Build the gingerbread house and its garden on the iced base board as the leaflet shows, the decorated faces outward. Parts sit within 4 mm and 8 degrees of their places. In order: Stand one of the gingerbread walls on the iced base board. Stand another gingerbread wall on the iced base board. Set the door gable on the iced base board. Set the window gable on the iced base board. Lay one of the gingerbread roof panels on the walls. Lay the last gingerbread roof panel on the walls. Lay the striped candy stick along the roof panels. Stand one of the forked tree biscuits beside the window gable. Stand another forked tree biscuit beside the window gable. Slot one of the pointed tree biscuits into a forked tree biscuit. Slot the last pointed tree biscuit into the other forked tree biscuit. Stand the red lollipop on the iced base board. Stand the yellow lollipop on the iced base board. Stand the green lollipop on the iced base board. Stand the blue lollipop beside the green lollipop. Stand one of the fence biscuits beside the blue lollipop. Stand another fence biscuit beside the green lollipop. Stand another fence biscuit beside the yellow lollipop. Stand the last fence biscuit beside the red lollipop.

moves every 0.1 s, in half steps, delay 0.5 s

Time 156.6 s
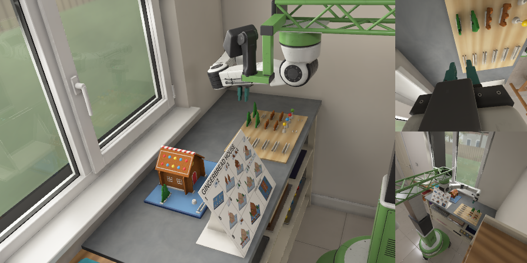C533 R537727678491598483589500455025e509661613

hold
R500500500
hold
R500502500
R500520500
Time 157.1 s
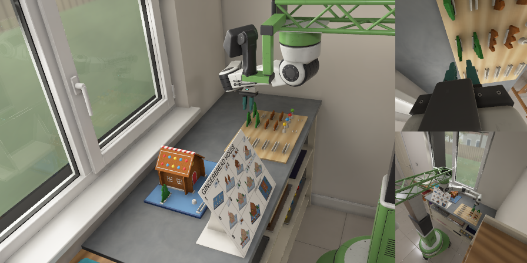C533 R543744685491598482589500455025e519669620

R500540500
R501544498
R501532498
R500518500
hold
hold
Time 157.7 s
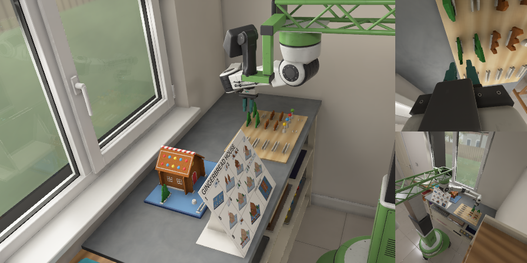C533 R543750685491598483589500455025e521671620

R500498500499500502474
hold
R500500500500500500500
hold
hold
